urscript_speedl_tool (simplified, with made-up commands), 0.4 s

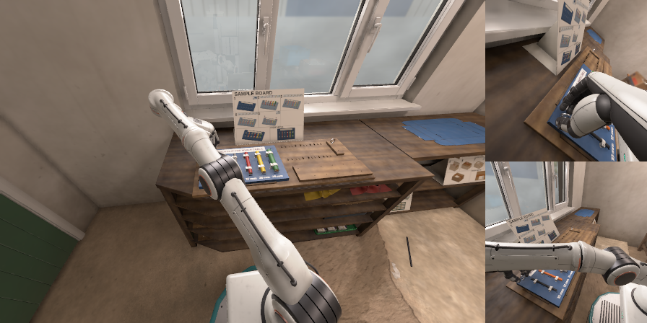R -188 511 672, 1 100 0, 97 -1 25, 18, tips 24 46 177, 30 84 178, 6 86 178, -14 57 94, -31 56 84. Base. Head -7 42. Camera 577, 0 67 74, 100 0 0

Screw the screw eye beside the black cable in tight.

speedl(in_tool([0.002, -0.003, -0.049, -0.01, 0.00, -0.36]), a=5)
rq_move(221)
set_thumb([0.000, 0.000, 0.000])
set_index([0.000, 0.000, 0.000])
set_middle([0.000, 0.000, 0.000])
set_ring([0.000, 0.000, 0.000])
set_little([0.000, 0.000, 0.000])
set_base([0.000, 0.000, 0.000])
set_head([0.00, 0.00])
